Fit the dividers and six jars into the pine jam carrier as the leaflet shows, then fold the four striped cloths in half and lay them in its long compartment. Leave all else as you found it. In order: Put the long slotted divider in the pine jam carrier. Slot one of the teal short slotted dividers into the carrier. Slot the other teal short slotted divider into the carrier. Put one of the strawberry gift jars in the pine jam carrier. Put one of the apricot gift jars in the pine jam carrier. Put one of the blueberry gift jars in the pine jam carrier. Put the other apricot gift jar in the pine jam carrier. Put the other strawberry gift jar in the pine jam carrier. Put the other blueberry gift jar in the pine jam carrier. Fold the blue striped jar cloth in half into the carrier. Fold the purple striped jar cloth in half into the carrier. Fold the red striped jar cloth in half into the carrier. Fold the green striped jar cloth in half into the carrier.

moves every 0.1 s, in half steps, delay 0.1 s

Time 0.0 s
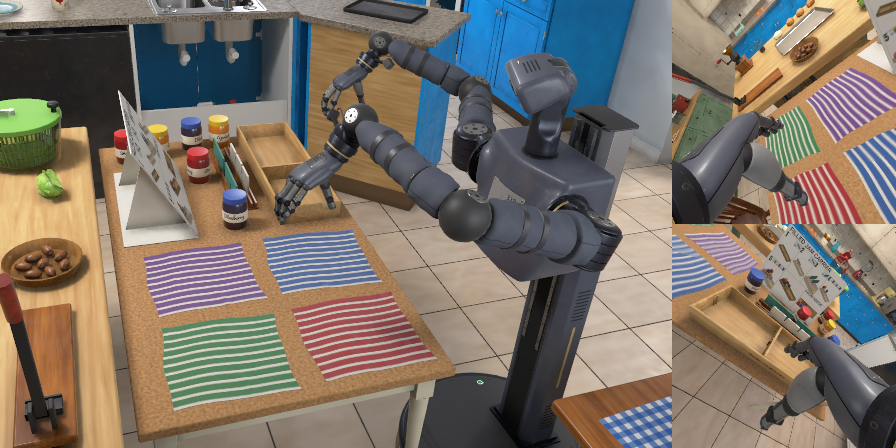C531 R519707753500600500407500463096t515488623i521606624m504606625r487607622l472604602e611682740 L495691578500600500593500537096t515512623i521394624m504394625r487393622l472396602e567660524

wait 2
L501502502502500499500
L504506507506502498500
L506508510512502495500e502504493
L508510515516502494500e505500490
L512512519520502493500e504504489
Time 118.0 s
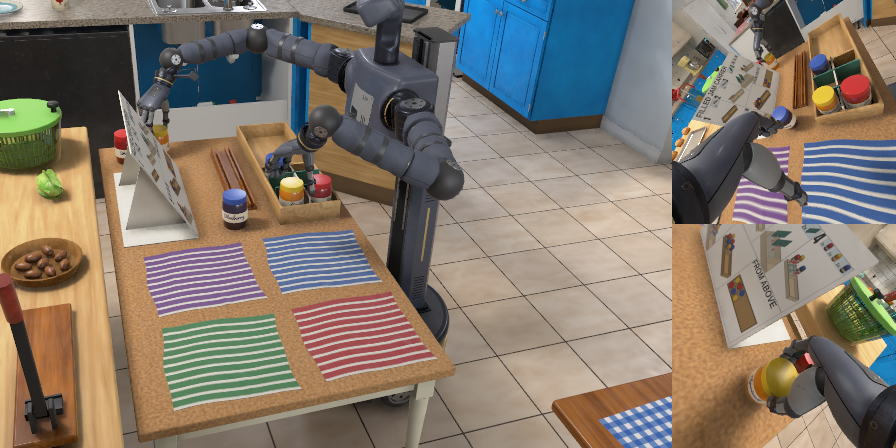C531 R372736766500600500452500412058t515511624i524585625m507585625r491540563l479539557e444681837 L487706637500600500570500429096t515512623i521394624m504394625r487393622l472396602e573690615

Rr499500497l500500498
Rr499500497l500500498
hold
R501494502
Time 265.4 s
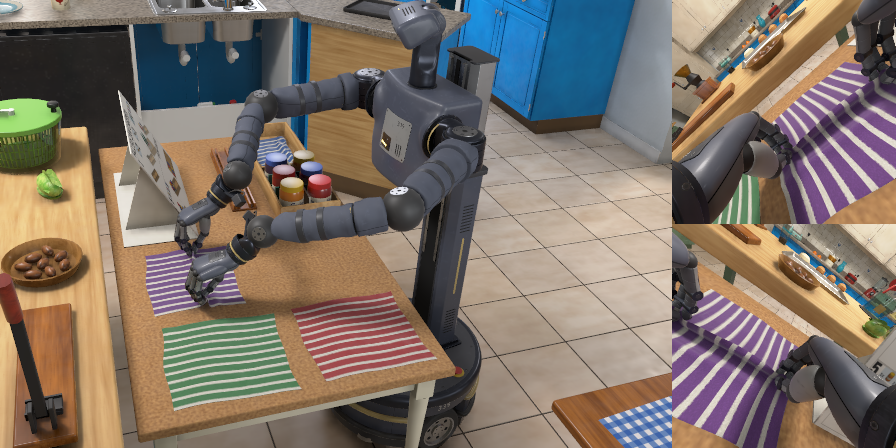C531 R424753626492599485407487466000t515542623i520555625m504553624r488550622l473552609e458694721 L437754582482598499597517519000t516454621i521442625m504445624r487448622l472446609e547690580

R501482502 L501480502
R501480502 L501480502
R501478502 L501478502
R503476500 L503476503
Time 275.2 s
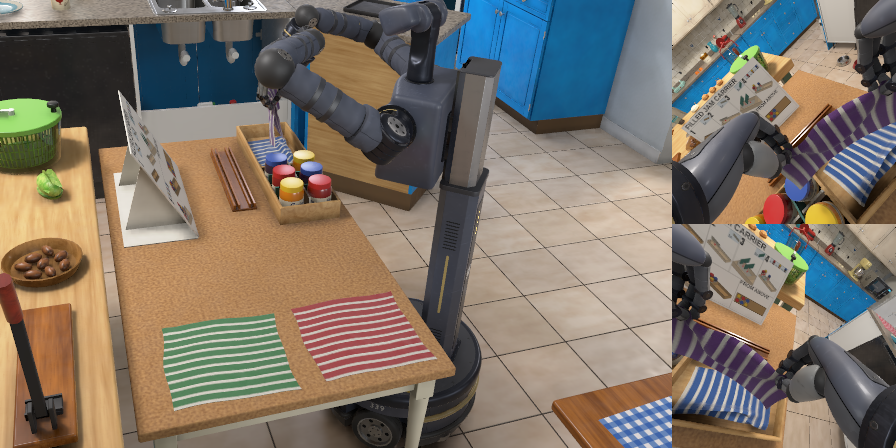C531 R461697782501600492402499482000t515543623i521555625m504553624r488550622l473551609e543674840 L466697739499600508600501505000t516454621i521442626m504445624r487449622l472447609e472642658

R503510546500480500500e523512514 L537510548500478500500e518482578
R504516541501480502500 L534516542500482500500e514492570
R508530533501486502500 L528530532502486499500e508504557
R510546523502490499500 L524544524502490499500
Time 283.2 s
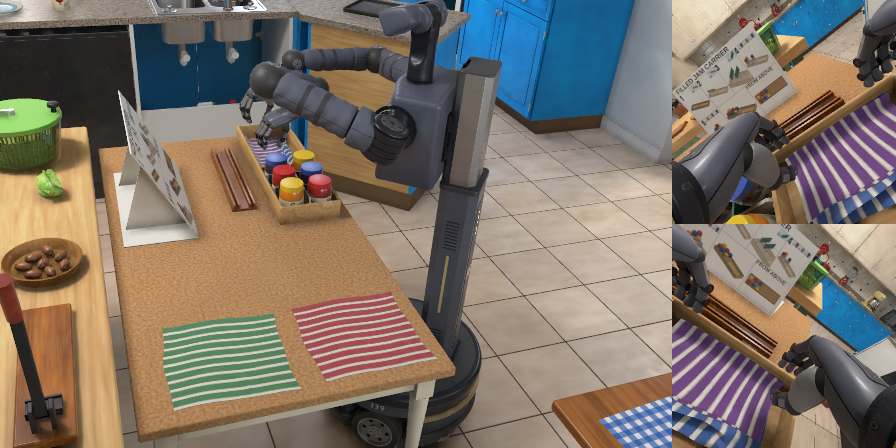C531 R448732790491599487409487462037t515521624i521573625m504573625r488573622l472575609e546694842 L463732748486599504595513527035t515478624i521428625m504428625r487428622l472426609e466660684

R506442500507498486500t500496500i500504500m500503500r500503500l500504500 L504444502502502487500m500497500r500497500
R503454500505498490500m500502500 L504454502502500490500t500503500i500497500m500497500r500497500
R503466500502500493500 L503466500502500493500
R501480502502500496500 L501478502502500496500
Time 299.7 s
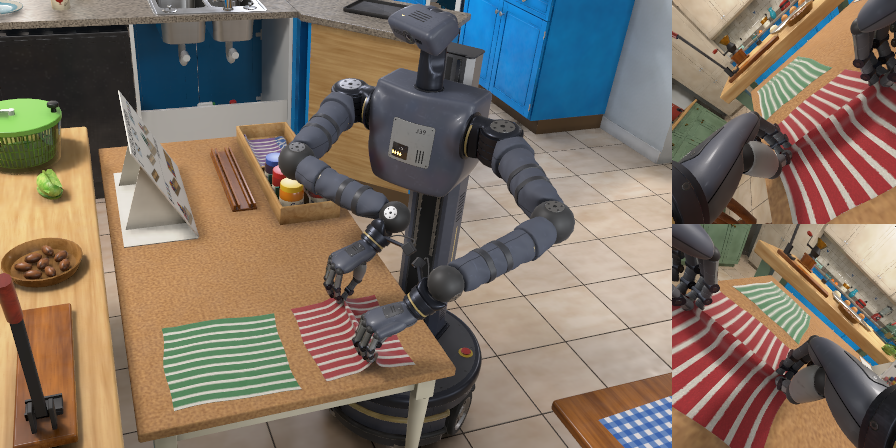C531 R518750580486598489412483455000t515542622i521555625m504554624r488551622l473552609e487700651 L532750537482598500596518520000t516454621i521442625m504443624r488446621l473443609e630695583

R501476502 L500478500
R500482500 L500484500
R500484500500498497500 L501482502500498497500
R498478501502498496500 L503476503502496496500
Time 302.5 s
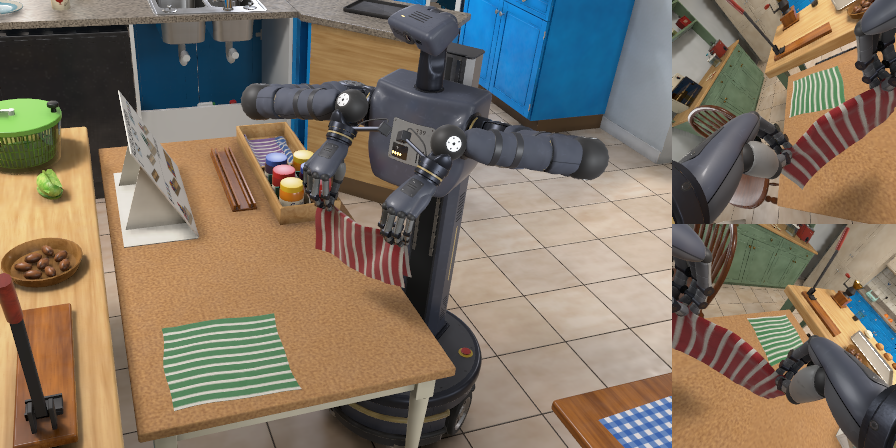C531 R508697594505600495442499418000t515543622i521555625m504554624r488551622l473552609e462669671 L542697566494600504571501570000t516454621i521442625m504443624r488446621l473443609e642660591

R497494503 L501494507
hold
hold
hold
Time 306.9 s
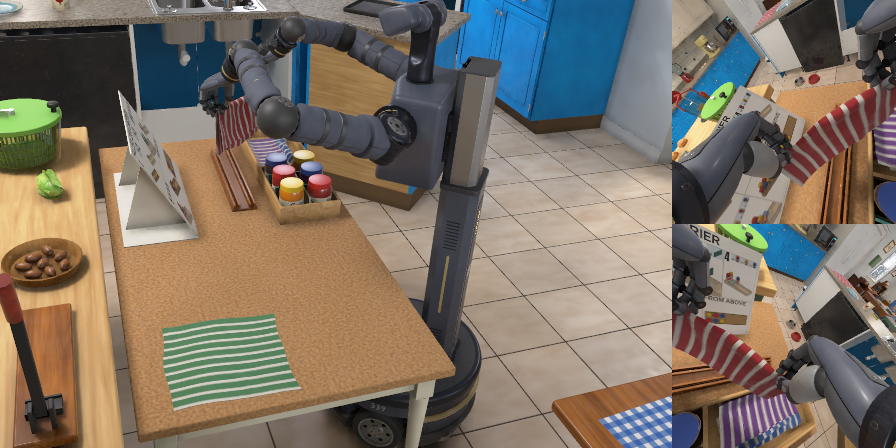C531 R451695753497600494407499536000t515543622i521555625m504554624r488551622l473552609e515669815 L431695713503600506586501448000t516454621i521442625m504443624r488446621l473443609e477659621

R498500501500498500500 L501500502500498500500
R495500507500496500500 L502500506500496500500
R491500514500492500500 L504500510500492500500
R486502518500486500500 L506502516500486500500
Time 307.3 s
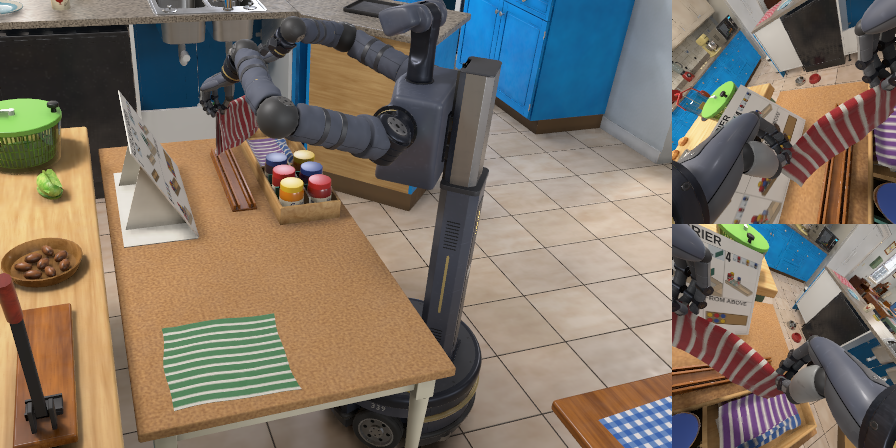C531 R450695754497600494406499535000t515543622i521555625m504554624r488551622l473552609e515669815 L431695713503600506586501450000t516454621i521442625m504443624r488446621l473443609e476658621

R480504523500482500500 L510504520500482500500
R476504527500478500500 L510504523500480500500
R475504530500478500500 L511502525500478500500
R475504530500476500500 L510502526500476500500
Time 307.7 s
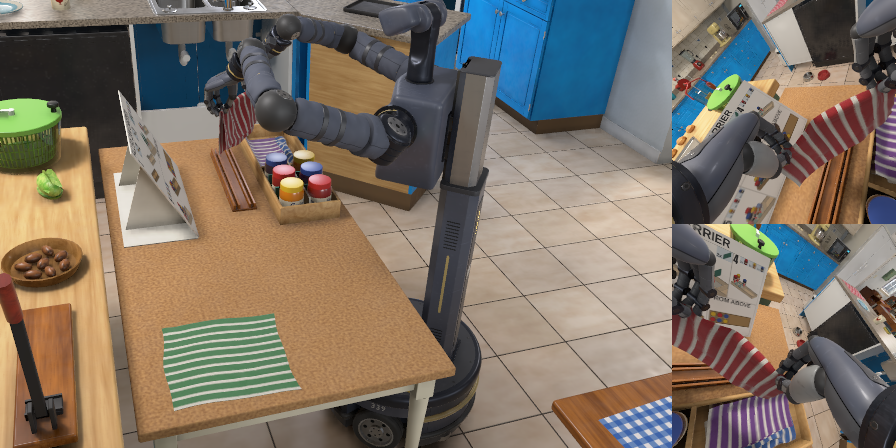C531 R446696758498600494403499522000t515543622i521555625m504554624r488551622l473552609e517672819 L433696717502600507592501461000t516454621i521442625m504443624r488446621l473443609e475656625

R475502530498476501500 L510504526500476500500
R475504530498478501500 L510506526500476500500
R474504528500478500500 L511504525500476500500
R473504529501476502500 L510504526500476500500e497476542
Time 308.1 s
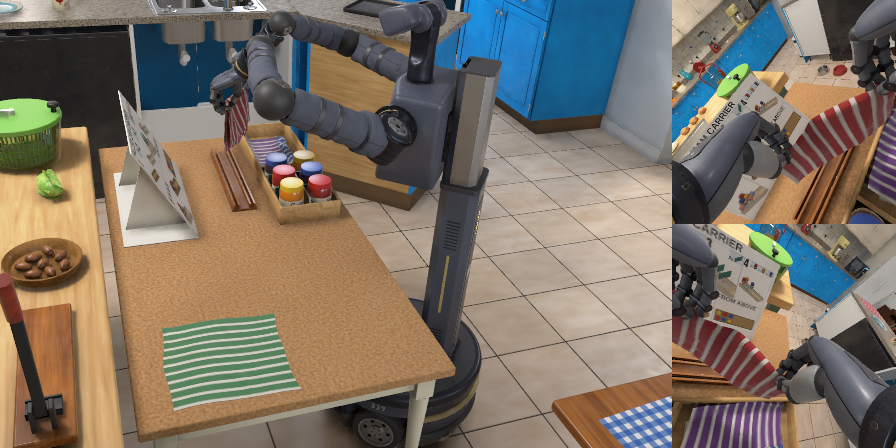C531 R441696764499600493400499505000t515543622i521555625m504554624r488551622l473552609e519676822 L435696723501600507597501478000t516454621i521442625m504443624r488446621l473443609e473652633

R474504528500476500500 L510504526500478500500
R475504530500476500500 L511504525500478500500
R475502530500478500500 L511504525500476500500
R474506528501478502500 L510504526499476498500
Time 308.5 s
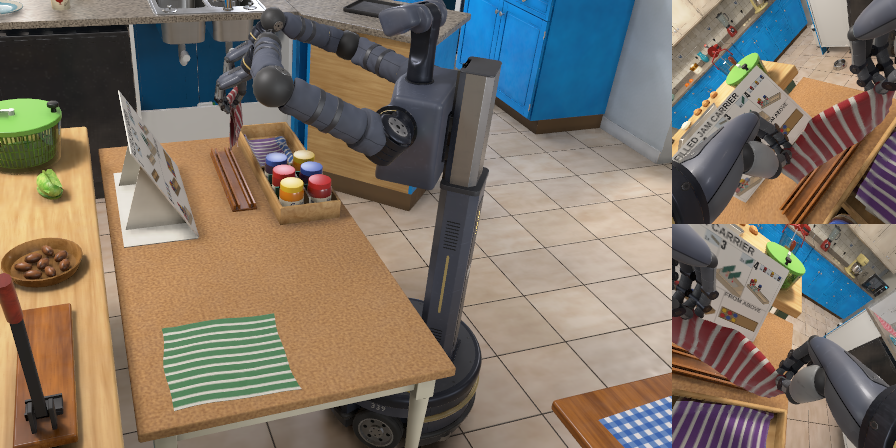C531 R435697771500600493401499487000t515543622i521555625m504554624r488551622l473552609e519678823 L437697728500600508600501495000t516454621i521442625m504443624r488446621l473443609e472648642

R476508527501478502500 L508508525499478498500
R478514527500478500500 L510514523498480501500
R480524523500482500500 L507526520500482500500
R483538517500486500500e501516502 L506538519500486500500
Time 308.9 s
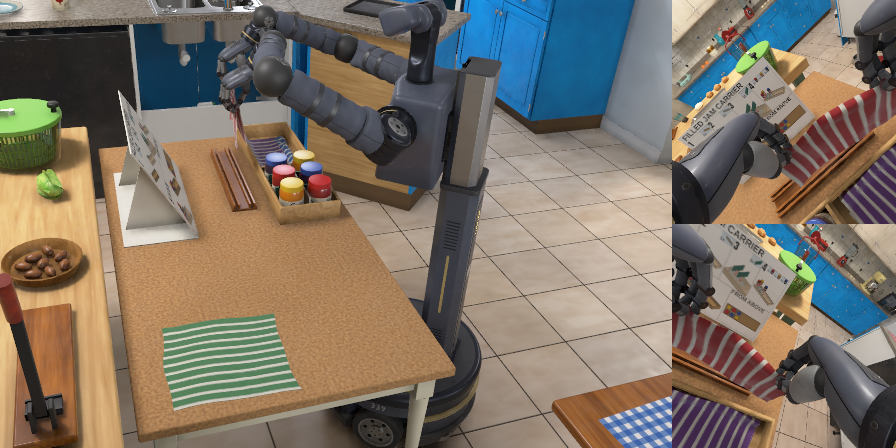C531 R430699777501600493404499471000t515543622i521555625m504554624r488551622l473552609e518681822 L439699733498600507599501512000t516454621i521442625m504443624r488446621l473443609e471646652

R488552513500490500500 L503552516500490500500
R491562514500494500500 L502560514500494500500e488516526
R492566512500494500500 L502566514500494500500
R491564511500494500500 L502564514500494500500
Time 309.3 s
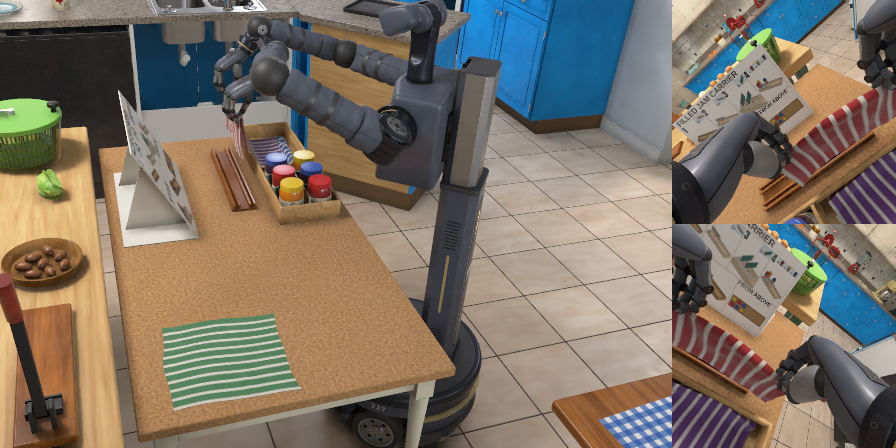C531 R427710780502600493407500463000t515543622i521555625m504554624r488551622l473552609e518686822 L440710737498600507598500520000t516454621i521442625m504443624r488446621l473443609e469648659

R494554508500496500500 L502556511500496500500
R495542507500496500500 L499542508500496500500
R498528504 L501528504
R500516503 L501516502
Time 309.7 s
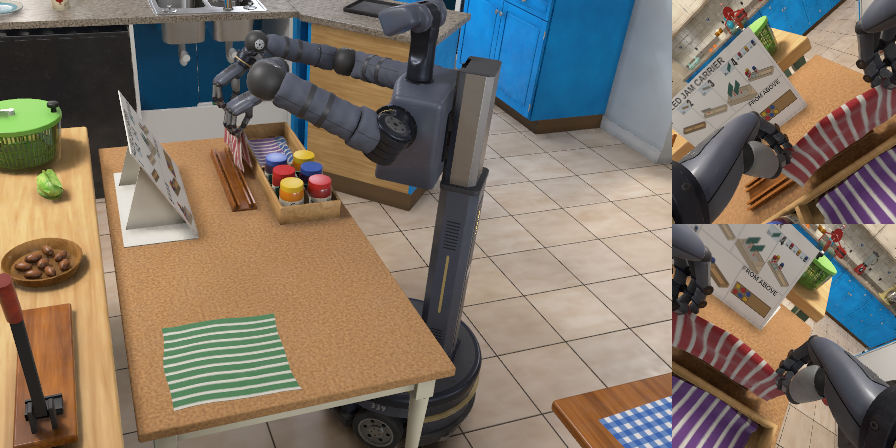C531 R426722782503600493408500460000t515543622i521555625m504554624r488551622l473552609e519692822 L440722740498600506597501524000t516454621i521442625m504443624r488446621l473443609e466654664

L501506502
R500502500
hold
hold
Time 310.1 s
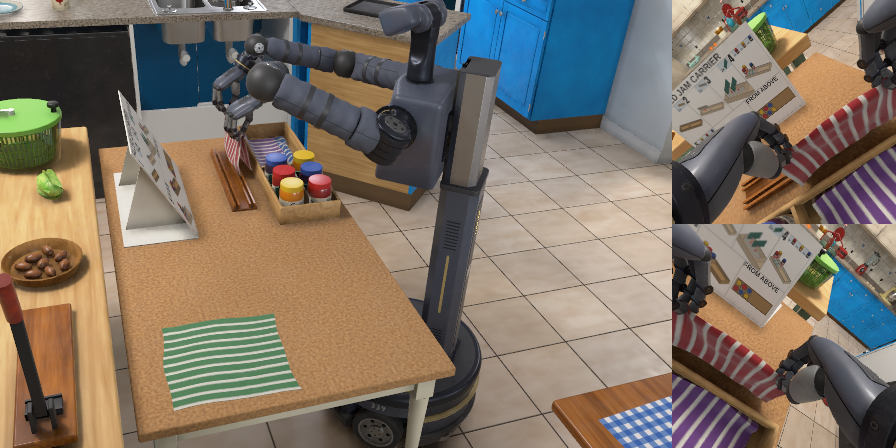C531 R425724783503600493409500460000t515543622i521555625m504554624r488551622l473552609e519694822 L440724740498600506597501524000t516454621i521442625m504443624r488446621l473443609e466655665

R500498500
hold
hold
R500498500
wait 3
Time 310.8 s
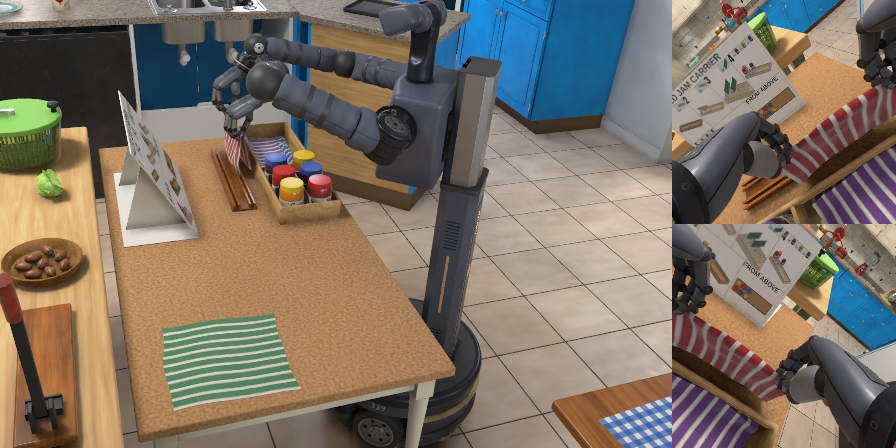C531 R425724783503600493409500460000t515543622i521555625m504554624r488551622l473552609e519694822 L440724740498600506597501524000t516454621i521442625m504443624r488446621l473443609e466655665

R504500502 L503500503
R505502503 L505502503
R510504505 L511504504
R515506505 L515506505
R522508507 L522508507e503494513
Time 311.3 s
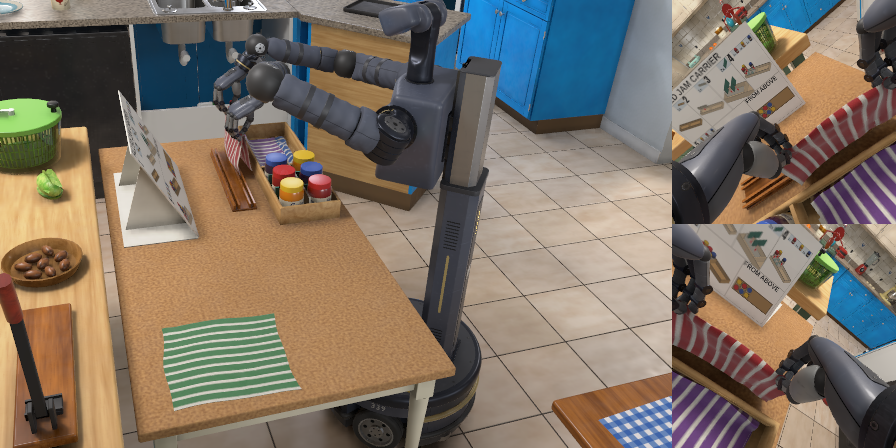C531 R426724783503600493409500460000t515543622i521555625m504554624r488551622l473552609e520694823 L441724740498600506597501524000t516454621i521442625m504443624r488446621l473443609e466655665

R526510509 L526510509
R529510509 L528510510
R529512509 L528512510
R526512509500498500500 L526512509
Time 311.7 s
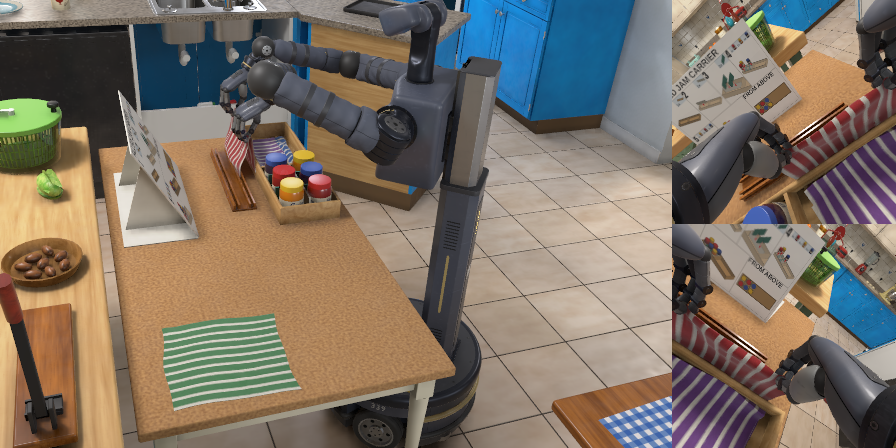C531 R432726785502600493409499460000t515543622i521555625m504554624r488551622l473552609e524696828 L446726742498600506597501524000t516454621i521442625m504443624r488446621l473443609e466654668

R526512509 L526512509
R526514509 L526514509
R526516509 L526516509
R525516510 L526516509
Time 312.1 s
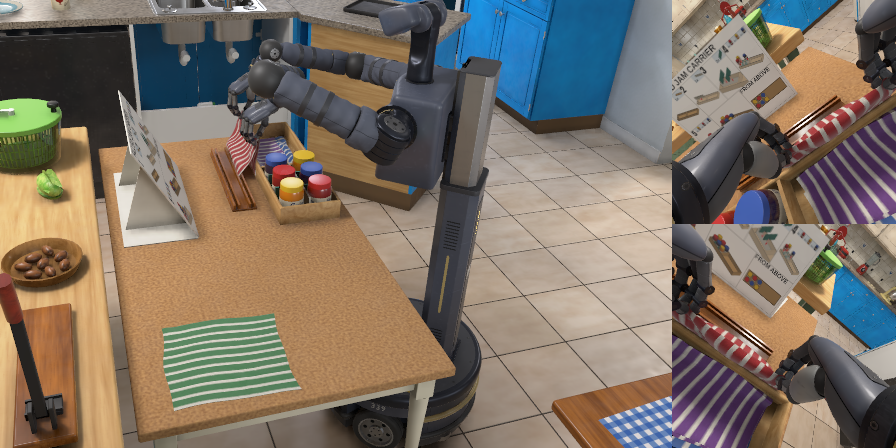C531 R438729787502600493409499459000t515543622i521555625m504554624r488551622l473552609e529698832 L452729744498600506597501524000t516454621i521442625m504443624r488446621l473443609e466655672

R525516507e523500517 L526516509
R525516507 L526516509
R525516510 L525516507
R526518509 L524518509
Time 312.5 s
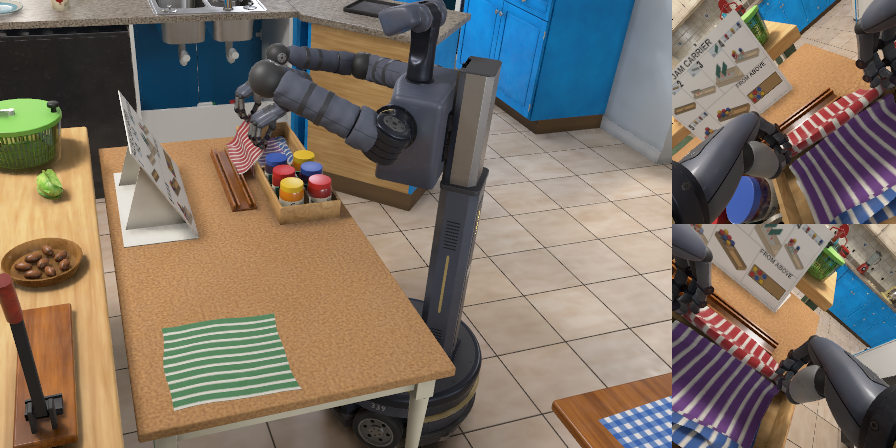C531 R443732789502600493409499459000t515543622i521555625m504554624r488551622l473552609e534699836 L458733746498600506597501524000t516454621i521442625m504443624r488446621l473443609e466656676

R524518509 L524518509
R522520507 L522518507
R522520507 L522520507e504504523
R522520507 L522520507
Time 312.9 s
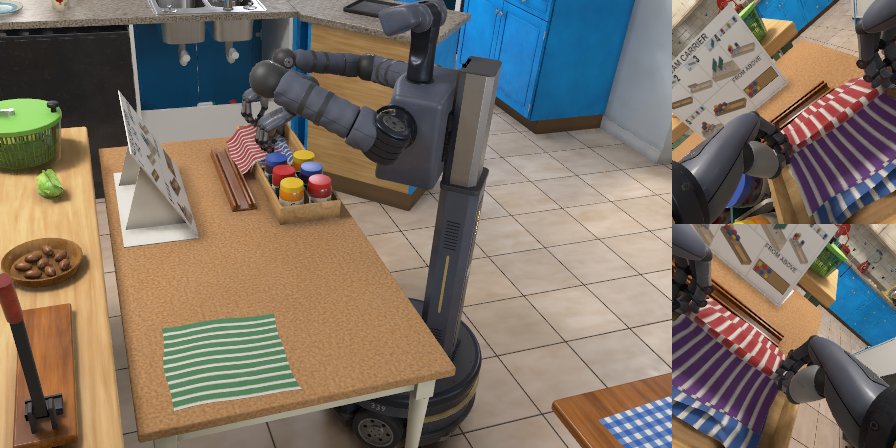C531 R448737791502600493409499459000t515543622i521555625m504554624r488551622l473552609e540701838 L463737748498600506597501524000t516454621i521442625m504443624r488446621l473443609e466658680

R524520509 L524520509
R524520509 L524520509
R522518507 L524518509
R525516507 L524516509
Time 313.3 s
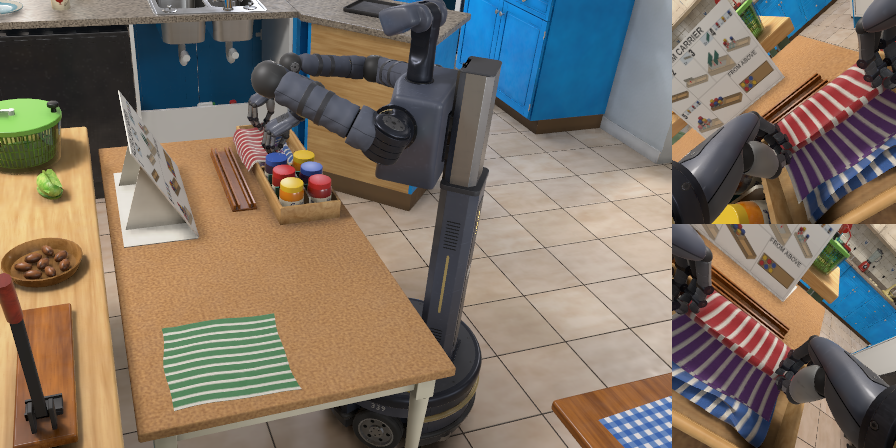C531 R453741792502600493409499459000t515543622i521555625m504554624r488551622l473552609e545703841 L468741750498600506597501524000t516454621i521442625m504443624r488446621l473443609e467660685

R526514509 L525516507
R526514509 L528514507
R526514509 L526512509
R526512509 L528512510
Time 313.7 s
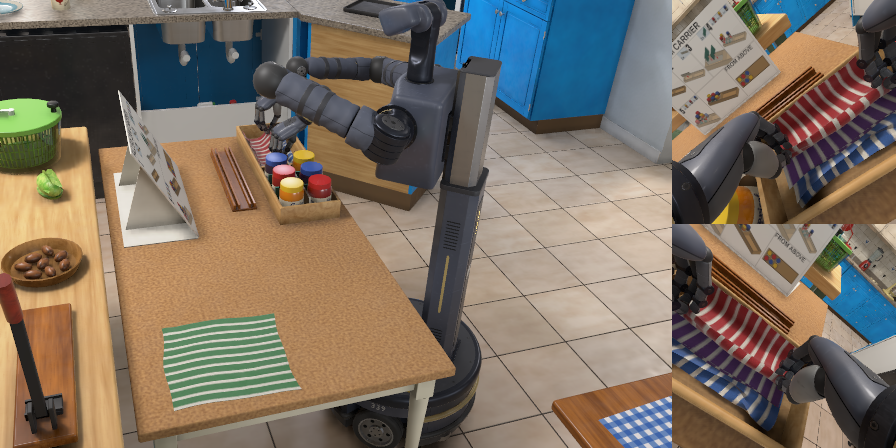C531 R458744794502600493409499459000t515543622i521555625m504554624r488551622l473552609e550704843 L473745752498600506597501524000t516454621i521442625m504443624r488446621l473443609e468662689

R526510509 L526510509
R524508509 L525508507
R518504505 L518506505
R512502505 L512504505
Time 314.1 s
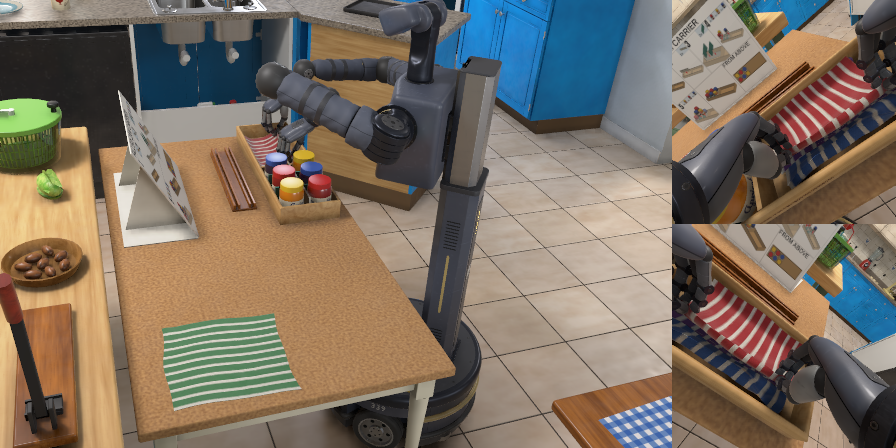C531 R464747796502600493409499459000t515543622i521555625m504554624r488551622l473552609e556705845 L479747754498600506597501524000t516454621i521442625m504443624r488446621l473443609e469664694

R507502502 L507502502
L503500500
hold
hold
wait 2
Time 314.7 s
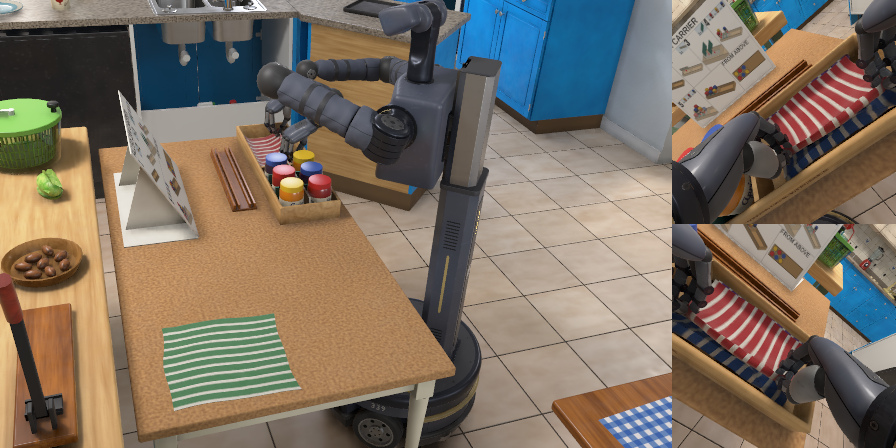C531 R466747797502600493409499459000t515543622i521555625m504554624r488551622l473552609e558705846 L480747754498600506597501524000t516454621i521442625m504443624r488446621l473443609e469665696

R502502499
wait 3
R500498500t502509497l500501500 L500498500t501496498i499506498
Rt501501500i500498499m500502501r500505500l500505500 Lt500497499m500499500
R500494500t500492501i500504500m500506501r500510500l500507500 L500496500t500501501i499503499m500498501r500498500l500498500
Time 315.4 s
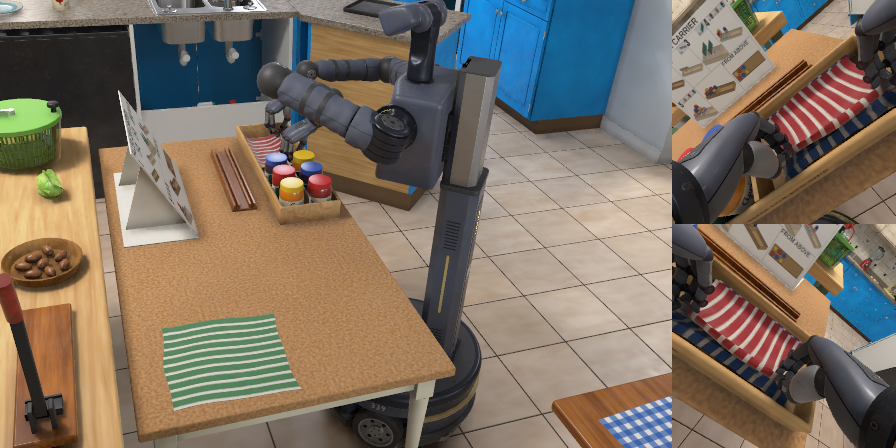C531 R466747797502600493409500459000t515543622i521555625m504554624r488551622l473553609e558705846 L480747754498600506597500524000t516454621i521442625m504443624r488446621l473443609e469665696

R500492500t500490502i500505500m500506501r500510500l500507500 L500494500t500509502i500499500m500496501r500494500l500494500
R501492502t500487502i500508501m500507501r500508500l499509500 L502490499t500514503i500496501m500495502r500492500l500493500
R503490500t500493501l500507500 L503490500t500513502i500495501m500496501l500494500
R503488500t500495500i500505500m500505500r500504500l500506500 L504488502t500510501i500494500m500495500r500494500l500494500
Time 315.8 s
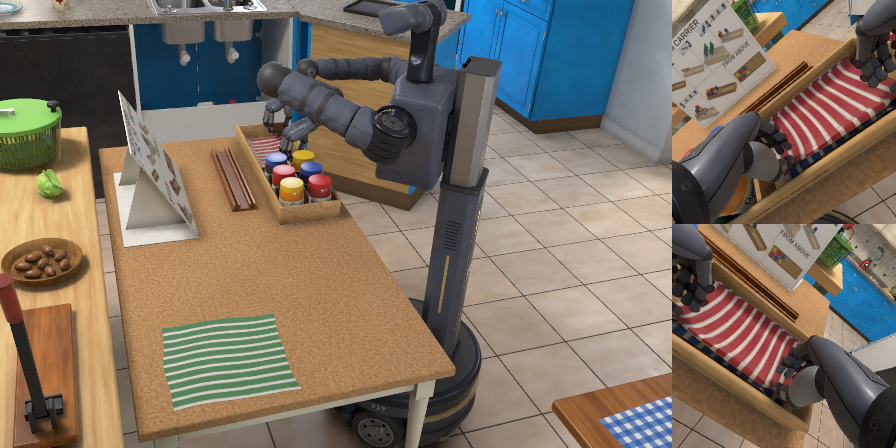C531 R466746797503600493409500459015t515531624i521562625m504562625r488562622l472563609e558704846 L481746754498600506597500524011t515465624i521439625m504438625r488439621l473437609e469664695

R504486502r500503500 L504486502t500505501i500497500m500497500l500496500e507486502
R504482502t500497500i500503500m500504500r500504500l500504500 L503482500t500504500i500496500m500496500r500496500l500495500
R503476500t500496500i500504500m500504500r500504500l500504500 L503478500t500504500i500496500m500496500r500496500l500496500
R500468497t500496500i500504500m500504500r500504500l500504500 L502470499t500504500i500496500m500496500r500496500l500496500
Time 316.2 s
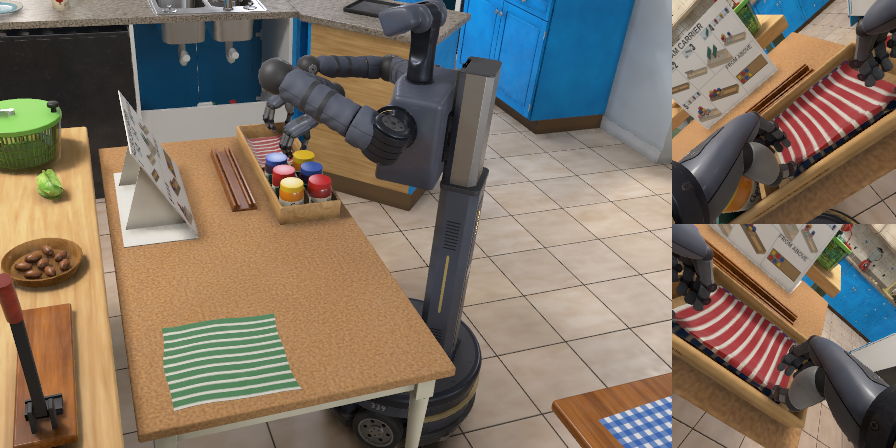C531 R467742797502600493409499459024t515528624i521566625m504567625r488567622l472569609e558704846 L481742755498600506597501524024t515472624i521434625m504434625r487433621l472431609e470662695

R497462497t500496500i500503500r500503500l500503500 L499464498t500503500i500497500m500497500r500497500l500497500
R495454497t500496500i500504500m500503500r500504500l500504500e490476501 L496452498t500504500i500496500m500496500r500496500l500496500
R493446498t500496500i500504500m500504500r500504500l500504500 L493444498t500504500
R492440497t500495500i500504500m500504500r500504500l500504500 L489442496t500505500i500495500m500496500r500495500l500496500
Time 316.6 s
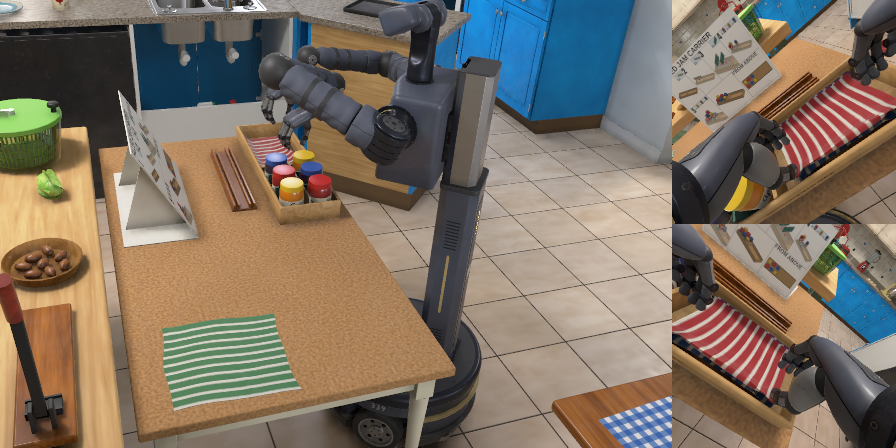C531 R466734797502600493409499459033t515523624i521571625m504571625r487572622l472574609e557700846 L481733754498600506597500524033t515477624i521429625m504429625r487428621l472426609e471657693

R488440495i500503500m500504500r500503500l500504500 L488442495m500497500l500497500
R486446496t501496500i500504500m500504500r500504500l500504500 L488446495t500505500i500495500m500495500r500496500l500495500
R489454494 L488454495i500497500r500497500
R492464497 L490464498
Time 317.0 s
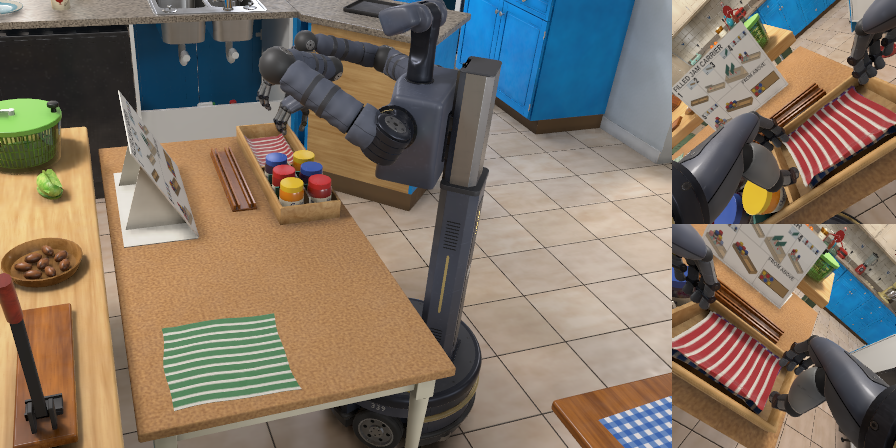C531 R464722796503600493409500459043t515518624i521576625m504576625r487577622l472579609e553696845 L478722753498600506597500524044t515482624i521424625m504424625r487423622l472421609e472651687

R493476498 L493476498
R496488498 L496488498
R496494498 L497494500e506490498
R499496498 Le504492499
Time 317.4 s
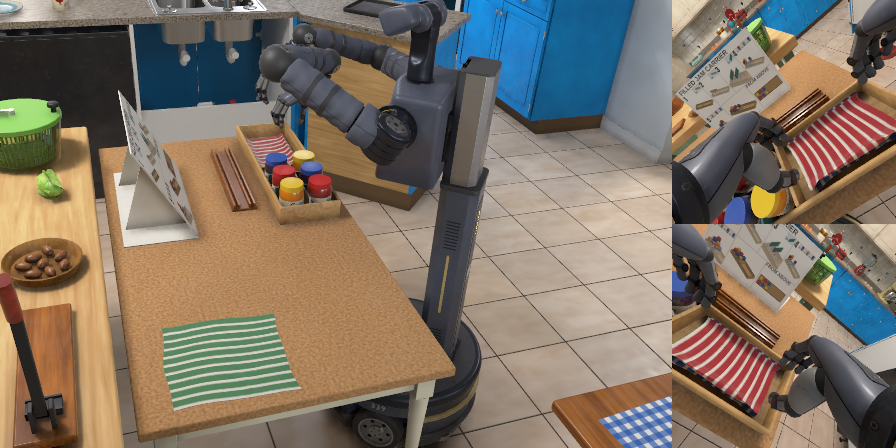C531 R462717795502600493409500459045t515517624i521577625m504577625r487578622l472579609e550694845 L477717753498600506597500524046t515484624i521423625m504422625r487422622l472420609e472649685

hold
L502500499
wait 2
B500500502
B500500507
